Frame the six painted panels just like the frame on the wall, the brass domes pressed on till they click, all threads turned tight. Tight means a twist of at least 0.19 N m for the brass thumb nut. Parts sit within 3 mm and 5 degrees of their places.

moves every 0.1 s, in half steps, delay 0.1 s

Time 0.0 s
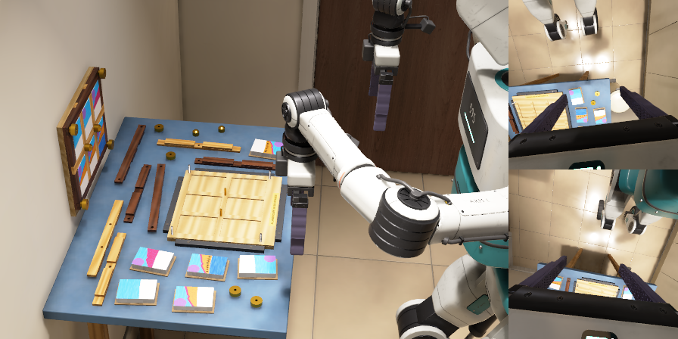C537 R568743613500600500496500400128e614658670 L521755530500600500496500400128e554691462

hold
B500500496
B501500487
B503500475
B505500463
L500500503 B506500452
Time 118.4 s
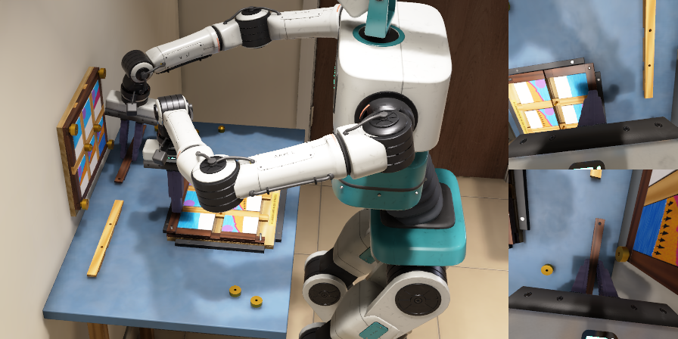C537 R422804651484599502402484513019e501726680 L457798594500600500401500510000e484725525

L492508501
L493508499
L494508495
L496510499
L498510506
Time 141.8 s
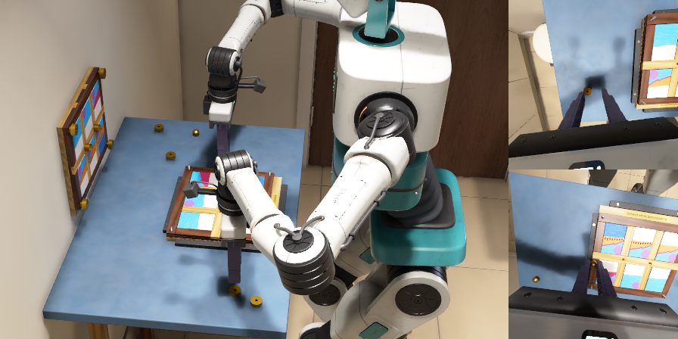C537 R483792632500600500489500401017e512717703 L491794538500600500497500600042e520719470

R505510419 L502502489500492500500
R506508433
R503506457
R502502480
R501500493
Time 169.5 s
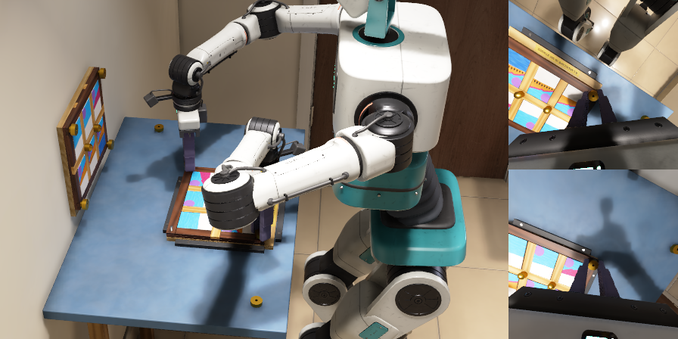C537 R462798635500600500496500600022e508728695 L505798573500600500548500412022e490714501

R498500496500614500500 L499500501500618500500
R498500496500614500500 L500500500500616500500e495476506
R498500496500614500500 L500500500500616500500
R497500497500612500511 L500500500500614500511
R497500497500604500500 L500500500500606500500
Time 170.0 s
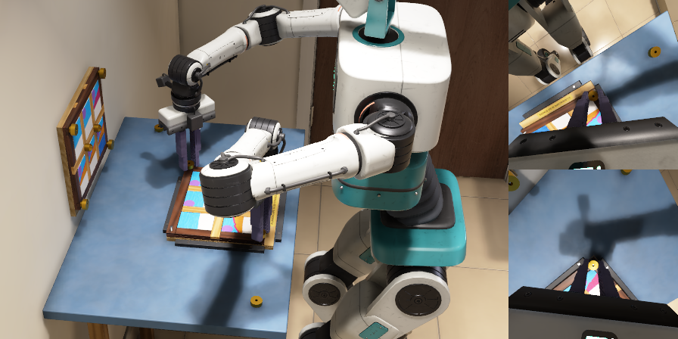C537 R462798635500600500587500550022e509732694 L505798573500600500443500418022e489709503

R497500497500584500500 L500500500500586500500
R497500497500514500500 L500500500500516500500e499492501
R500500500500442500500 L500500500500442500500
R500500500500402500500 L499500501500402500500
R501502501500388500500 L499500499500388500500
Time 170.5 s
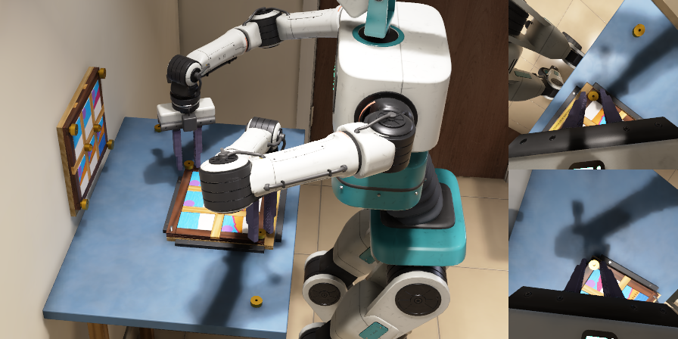C537 R461798634500600500593500537033e509733693 L505798573500600500431500428033e489707503

R500500500500384500500 L499500499500386500500
R500498500500384500500 L500500500500384500500e504518496
R500500500500384500500 L500500500500384500500
R500500500500384500500 L500500500500384500500
R500500500500384500500 L500502500500384500500
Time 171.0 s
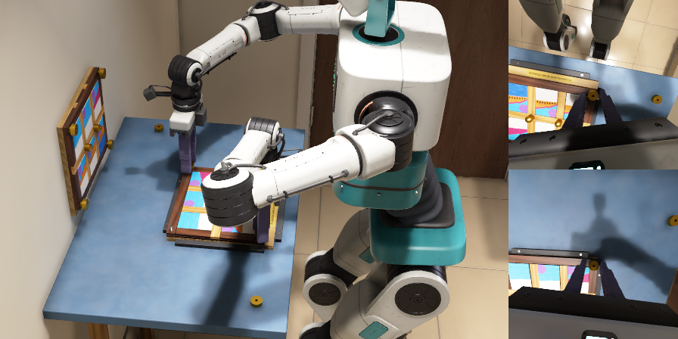C537 R461798635500600500508500600033e508729694 L505798573500600500533500406033e490713501

R500500500499384499500 L500500500499386501500e501514499
R500500500499384499500 L500500500500386500500
R500500500500384500500 L499500501500384500500
R500500500500384500500 L500500500500384500500
R500500500500384500500 L500500500500384500500
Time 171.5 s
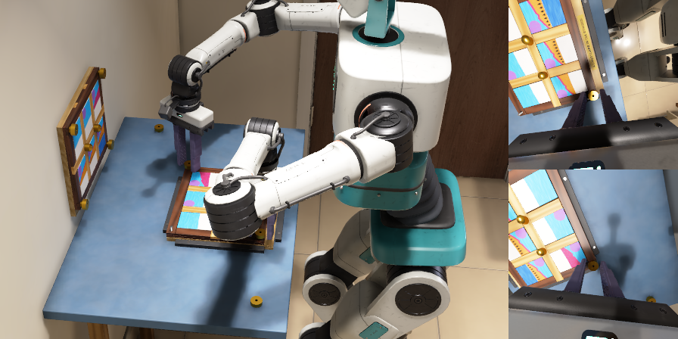C537 R462798635500600500414500551033e507726694 L505798573501600500599499487033e491719500

R501500501500384500500 L500500500499384501500e504518498
R500500500500384500500 L500500500499384501500
R499500501500384500500 L500500500500386500500
R500500500501384499500 L500500500500386500500e505516497
R500500500501384499500 L499500501499384501500
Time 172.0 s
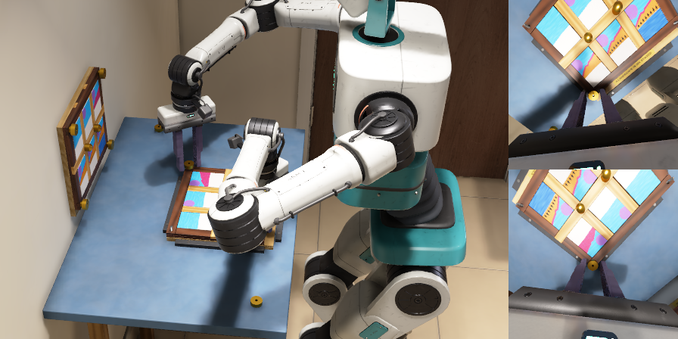C537 R461798635500600500416500446033e507723695 L505798573501600500556500583033e493725499

R500500500500384500500 L499500501499384501500
R500500500500384500500 L500502500500384500500
R500500500500384500477 L501500499500386500477
R500500500500392500500 L500500500500394500500e506514500
R501500501500410500500 L500500500499410501500
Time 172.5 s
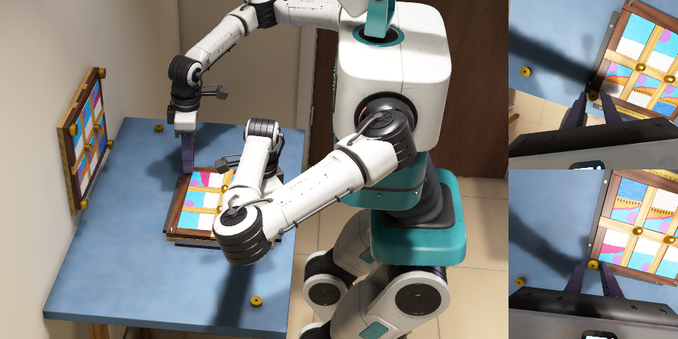C537 R462798635500600500510500401033e506721695 L505798573501600500452500588033e495731498

R501498501500446500500 L500500500499446501500
hold
hold
hold
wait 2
R500500500500540500500 L500500500500540500500
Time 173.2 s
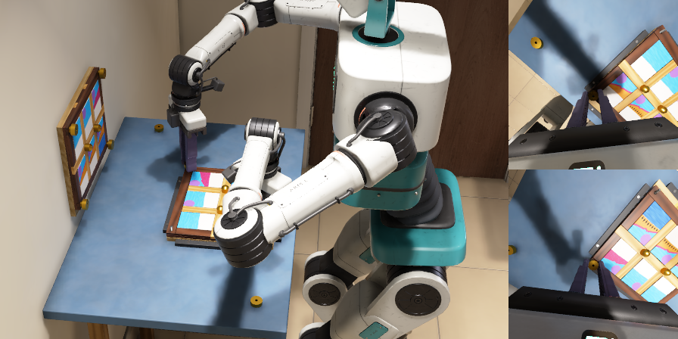C537 R462798635500600500542500409022e506720695 L505798573500600500426500567023e496732498

R500500500500580500500 L500500500500580500500
R500500500500602500500 L500500500500600500500
R500500500500612500500e500500500 L500500500501612499500
R500500500500614500500 L500500500501616499500
R501500499500616500500 L500500500500616500500e490472502
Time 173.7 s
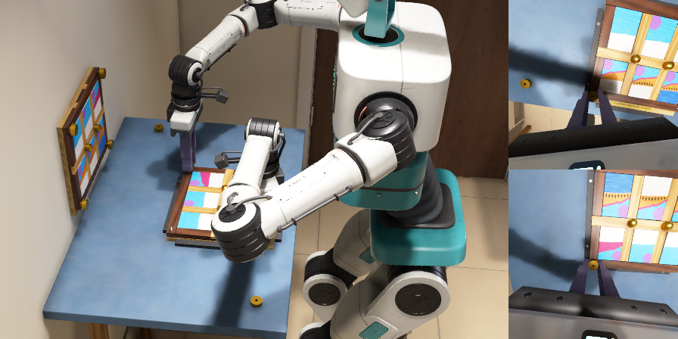C537 R462798635500600500471500404022e506721695 L505798573500600500489500599022e495729498

R501500499500616500500 L500500500500616500500
R500498497500616500500 L500500500500616500500
R500500497500616500500 L500500500500616500500
R500500497499616501500 L500500500500616500500
R500500497499616501500 L500500500500616500500e493474502
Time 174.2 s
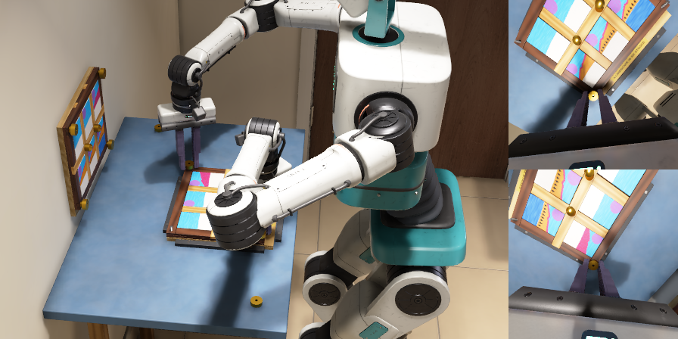C537 R462798635500600501401500483022e507723694 L505798573500600500584500554022e493723499

R499498499499616501500 L499500499500616500500
R499500499499616501500 L499500499500616500500
R499500499499618501500 L499500499500616500500
R499500499500618500500 L499500499500616500500
R499498499500616500500 L499500499500616500500e495476506
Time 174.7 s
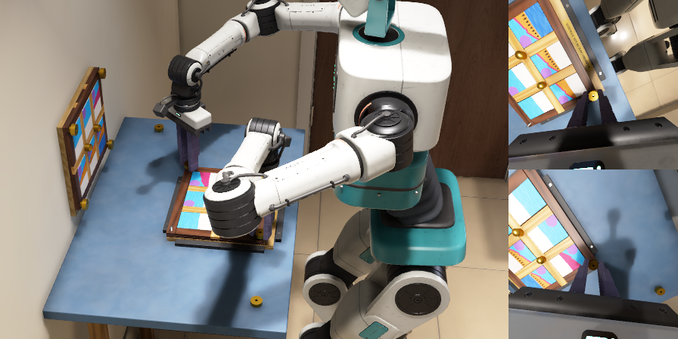C537 R462798635500600500441500581022e507726694 L505798573500600500586500448022e491717500

R499498499501616501500 L499500499500616500500
R499498499501616501500 L499500499500616500500
R500498500501616501500 L499500499500618500500
R500500500501616501500 L499500499500618500500e496478507
R500498500500616500500 L497500500500616500500
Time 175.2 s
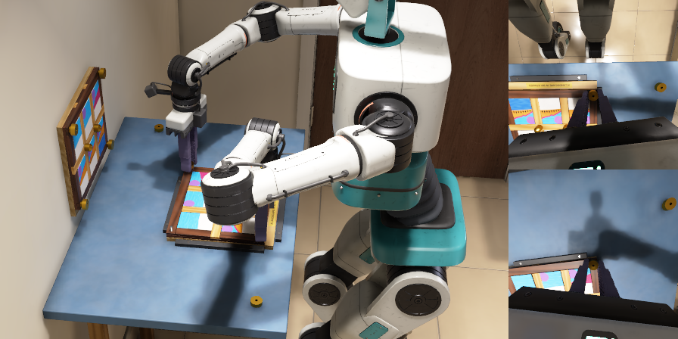C537 R462798635500600500547500588022e508730694 L505798573500600500491500400022e490712501

R500498500500614500511 L497500500500614500511
R500498500500606500500 L497500500500606500500
R500498500500586500500 L497500500500584500500
R500498500500516500500 L497500500500514500500e499492504
R500498500500442500500 L503500500500442500500
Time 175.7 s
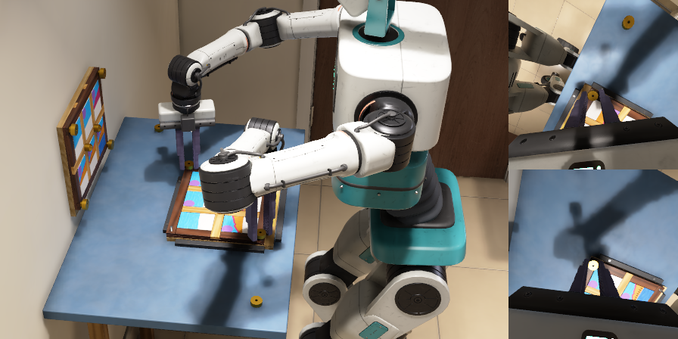C537 R462798635500600500600500508022e509734693 L504798573500600500411500453033e489707503

R501500501500402500500 L503500500500402500500
R500502500500388500500 L500500500500388500500
R500502500500384500500 L500500500500384500500
R500500500500384500500 L500500500500384500500
R500500500500384500500 L500500500500384500500e503512497
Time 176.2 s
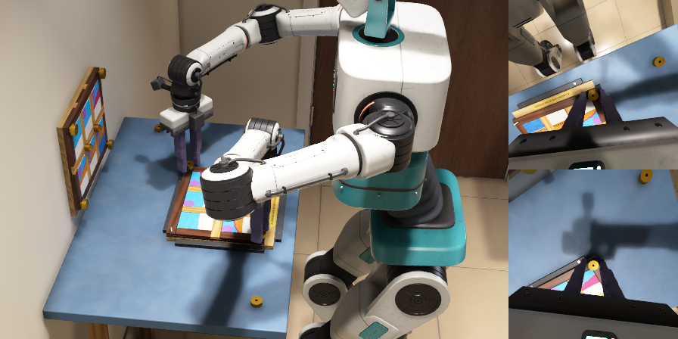C537 R462798635500600500560500580033e508731694 L505798573500600500477500403033e490711502

R500500500500384500500 L500500500500384500500
R501500501500384500500 L500500500500384500500
R500498500500384500500 L500500500500384500500
R500500500500384500500 L500500500500384500500
R500500500500384500500 L500500500500384500500
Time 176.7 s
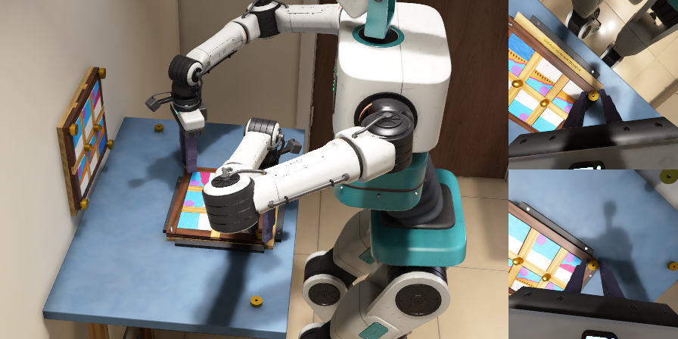C537 R462798635500600500454500589033e508727694 L505798573500600500577500436033e491716500

R500500500500384500500 L500500500500384500500e505518497
R500500500500384500500 L500500500500384500500
R500500500501384499500 L500500500499384501500
R500500500501384499500 L500500500500384500500e504516501
R500500500499384499500 L500500500500384500500
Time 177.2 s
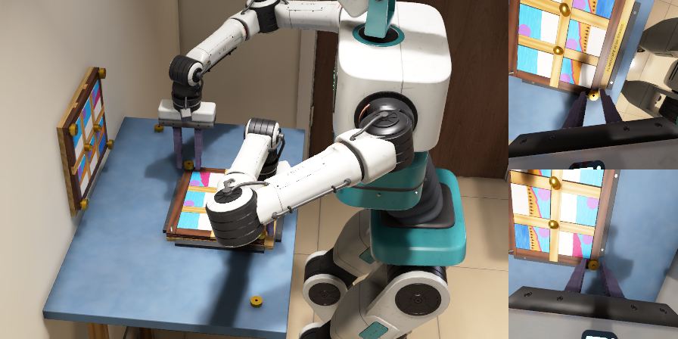C537 R462798635500600500400500498033e507724695 L505798573500600500591500541033e492722499

R500500500499384499500 L501500501500384500500
R500500500500384500500 L500500500500384500500
R500500500500384500500 L500500500500384500500
R500500500500384500500 L500500500500384500500e507518498
R499500501500386500477 L500500500499386501477
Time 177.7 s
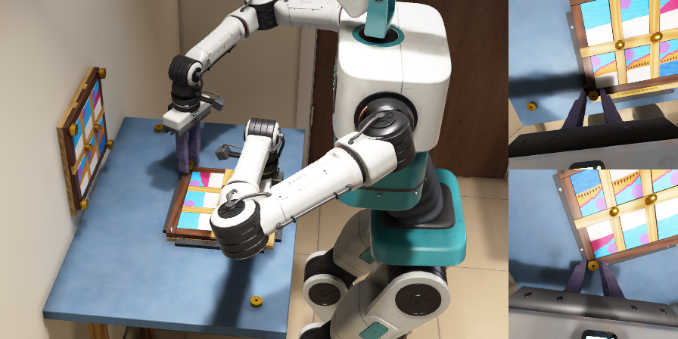C537 R462798635500600500457500410033e506721695 L505798573500600500504500600033e495728498

R500500500500394500500 L500500500499394501500
R500500500500408500500 L500502500500408500500
R500500500500444500500 L500500500500446500500
L500500500500482500500
hold
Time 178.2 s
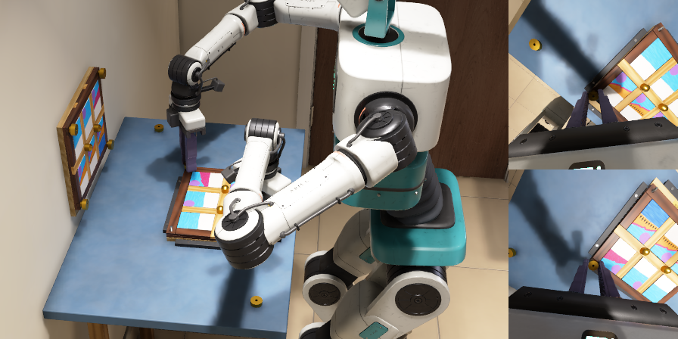C537 R462798635500600500542500409023e506720695 L505798573500600500426500568024e496733498

hold
hold
hold
R500500500500540500500 L500500500500540500500
R500500500500580500500 L500500500500582500500e492478501
R500500500500602500500 L500500500500602500500
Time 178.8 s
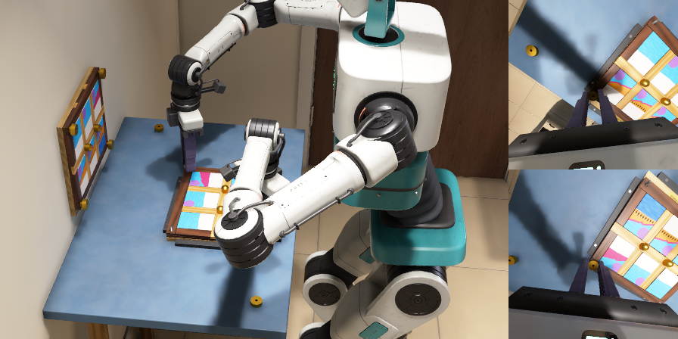C537 R462798635500600500522500403023e506720695 L505798573500600500441500581023e496732498

R500500500500612500500 L500500500500610500500
R500500500500614500500e499498499 L500500500500616500500
R500500500500616500500 L500500500500616500500
R500500500500616500500 L500500500500616500500
R500500500500616500500 L500500500500616500500e492474503
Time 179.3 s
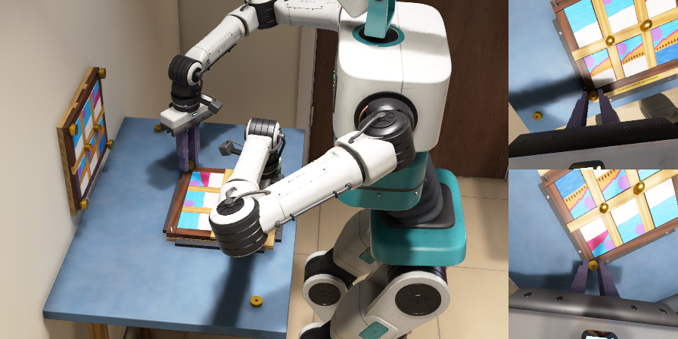C537 R462798635500600500425500434022e506721695 L505798573500600500543500590023e494726499

R500500500500616500500 L500500500500616500500
R500500500500616500500 L500500500500616500500
R500500500500618500500 L500500500500616500500
R500500500500618500500 L499500499500616500500e495476503
R500500500500616500500 L499500499500616500500
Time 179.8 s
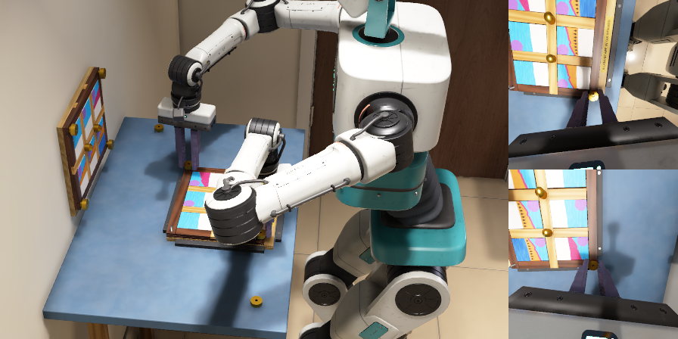C537 R462798635500600500407500538022e507724695 L505798573500600500600500502023e492721499

R500500500500616500500 L499500499500616500500
R500500500500616500500 L499500499500618500500
R500500500500616500500 L499500499499618501500e493476505
R500500500500616500500 L499500499499616501500
R500500500500616500500 L499500499500616500500
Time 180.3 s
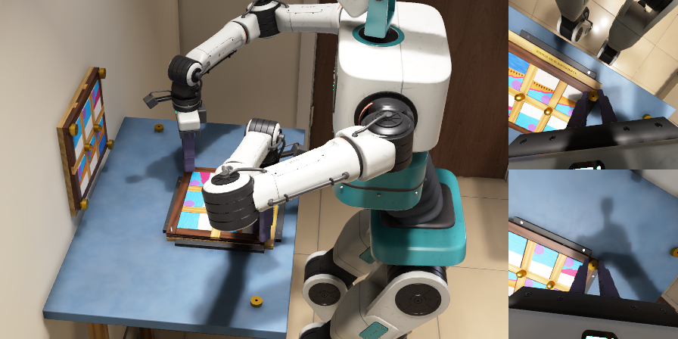C537 R462798635500600500493500600022e508727694 L505798573500600500545500411023e491715500

R500500500500616500500 L500500500500616500500
R500500500500616500500 L500500500500616500500e495476509
R500500500500616500500 L500500500500616500500
R500500500500616500511 L500500500500614500511
R500500500500608500500 L500500500500606500500
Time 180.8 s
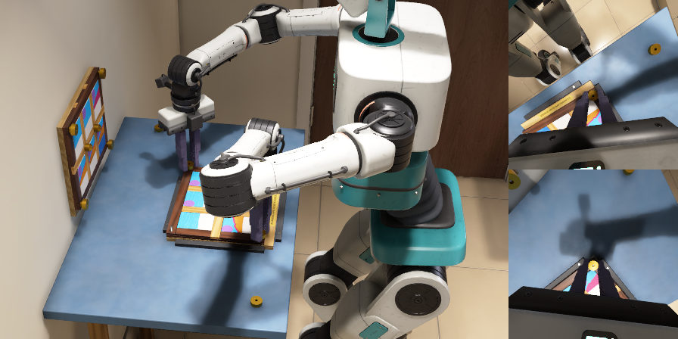C537 R462798635500600500586500551022e508731694 L505798573500600500440500420022e489709502

R500500500500584500500 L500500500500584500500
R500500500500514500500 L499500499500516500500
R500500500500442500500 L500498500500442500500
R500500500500402500500 L500500500500402500500e501510499
R500500500500388500500 L500500500500388500500
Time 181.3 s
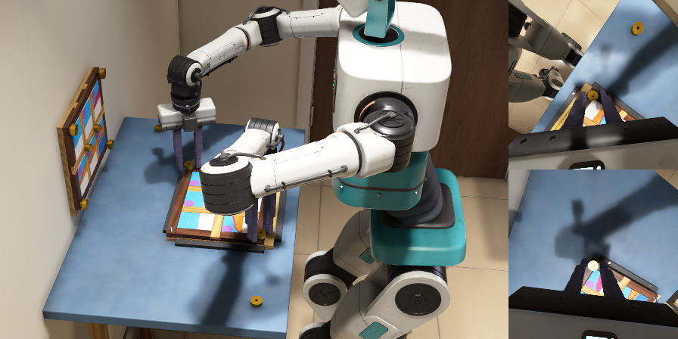C537 R462798635500600500593500537033e509732693 L505798573500600500429500429033e489708503

R500498500500384500500 L500500500499384501500
R500500500500384500500 L500500500500384500500
R500500500500384500500 L500500500500384500500
R500500500500384500500 L500500500500384500500
R500500500500384500500 L500500500500384500500e504514493
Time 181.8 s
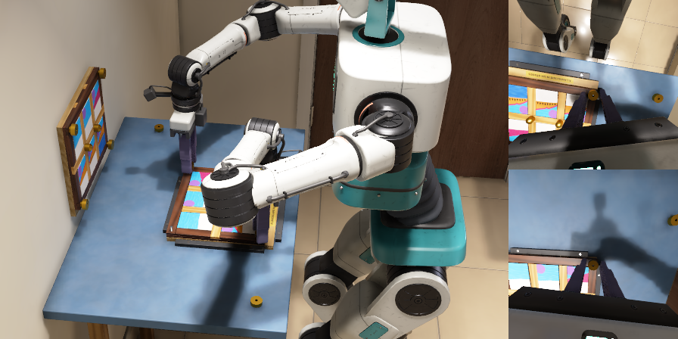C537 R462798635500600500508500600033e508729694 L505798573500600500531500405033e490713501

R500500500500384500500 L500500500500384500500
R500500500499384499500 L500500500500384500500
R500500500500384500500 L500500500500384500500
R500498500500384500500 L500500500500384500500
R501500499501384499500 L500500500500384500500e506518500
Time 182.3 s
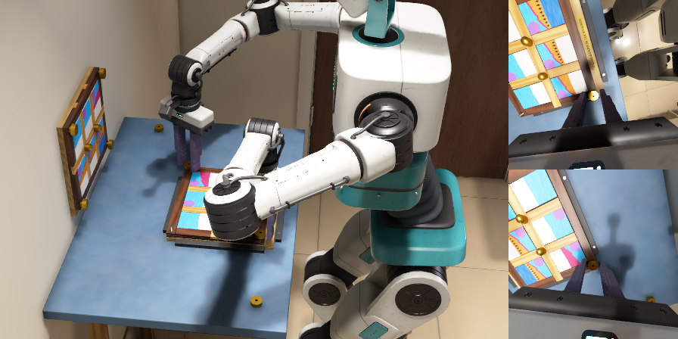C537 R462798635500600500414500551033e507725695 L505798573500600500599500486033e491719500

R500500500500384500500 L500500500499384501500
R500500500500384500500 L500500500499384501500
R500500500500384500500 L500500500500384500500e505516497
R500500500500384500500 L500500500501384501500
R500500500501384499500 L500500500500384500500
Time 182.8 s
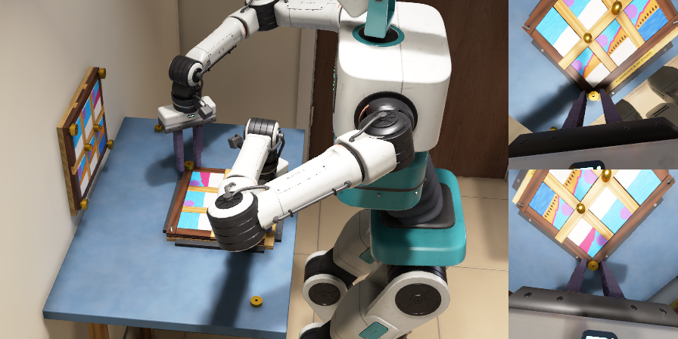C537 R462798635499600500416499446033e507722695 L505798573500600500556500583033e493724499

R500500500501384499500 L500500500500384500500
R500500500500384500500 L500502500500384500500
R500500500500386500477 L501502501500386500477e507520498
R500500500500394500500 L500500500499394501500
R500500500501408499500 L500500500499408501500
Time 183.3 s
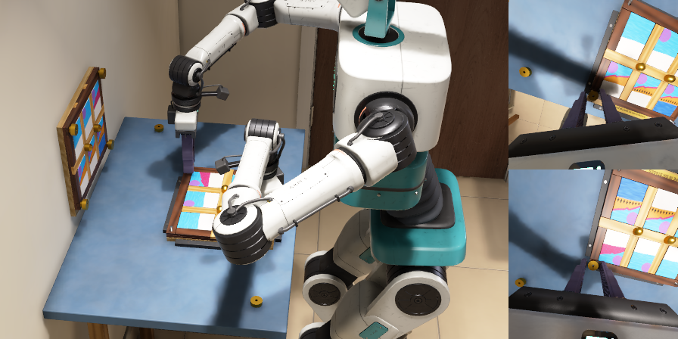C537 R462798635499600500510500400033e506720695 L505798573500600500452500588033e495730498

R500500500501446499500 L500500500500446500500
R500500500500482500500 L500500500501482499500
hold
hold
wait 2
R500500500500540500500 L500500500500540500500
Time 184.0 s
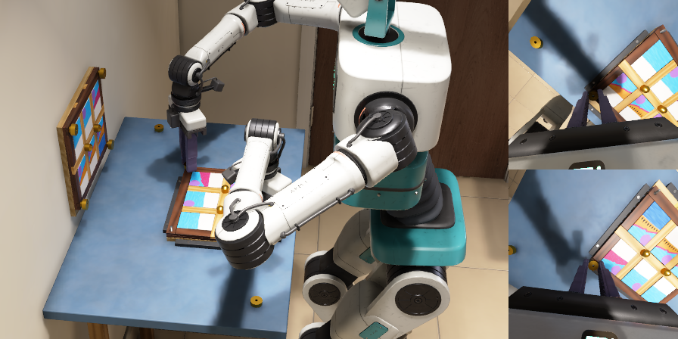C537 R462798635500600500542500409023e506719695 L505798573500600500426500567022e496733498

R500500500500580500500 L500500500500582500500e492480503
R500500500500602500500 L500500500500602500500
R500500500500612500500 L500500500500610500500
R500500500500614500500 L500500500500614500500
R500500500500616500500 L500500500500616500500e490474505
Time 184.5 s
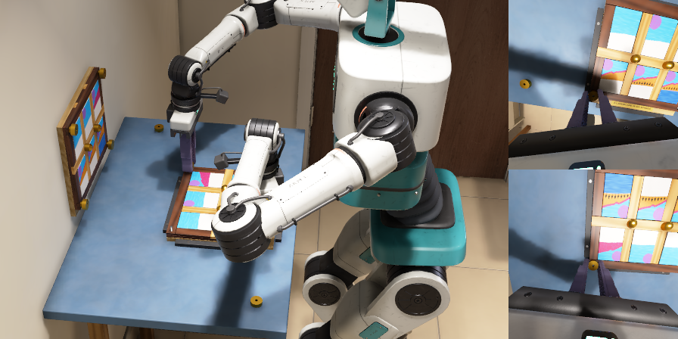C537 R462798635500600500471500404022e506721695 L505798573500600500489500599022e495729498

R500500500500616500500 L500500500500618500500
R500500500500616500500 L500500500500616500500
R500500500500616500500e501502501 L500500500500616500500
R500500500500616500500 L500500500500616500500
R500500500501618501500 L500500500500616500500e493476502
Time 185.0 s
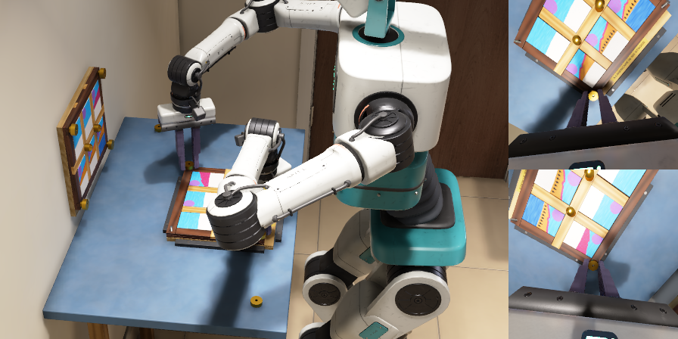C537 R462798635500600500402500483022e507723694 L505798573500600500584500554022e493723499

R500500500501618501500 L499500499500616500500
R500500500500616500500 L499500499500616500500
R500500500500616500500 L499500499500616500500
R500500500500616500500 L499500499500616500500e495476503
R500500500501616501500 L499500499500616500500
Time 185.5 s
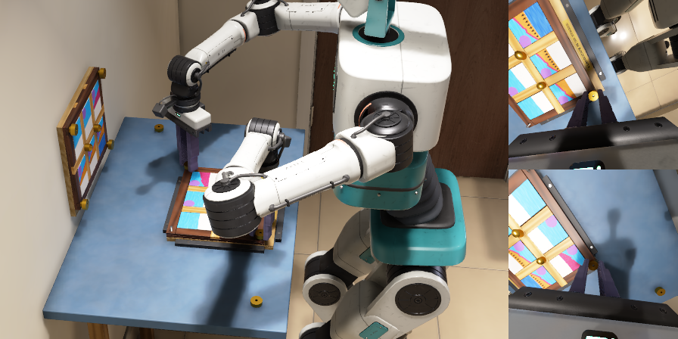C537 R462798635500600500441500581022e507726694 L505798573500600500586500448022e491717500

R500500500501616501500 L499500499500616500500
R500500500500616500500 L499500499500618500500
R500500500500616500500 L497500500500618500500e495476509
R500500500500616500500 L497500500500616500500
R500500500500616500500 L497500500500616500500
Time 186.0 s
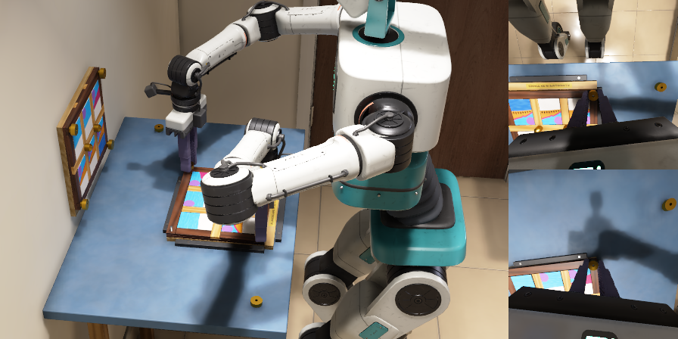C537 R462798635500600500546500589022e508729694 L505798573500600500491500400022e490711502

R501500499500616500511 L497500500500614500511
R501500499500608500500 L497500500500606500500e498480509
R501500499500584500500 L497500500500584500500
R500500500500514500500 L499500501500514500500
R500500500500442500500 L499500501501442501500
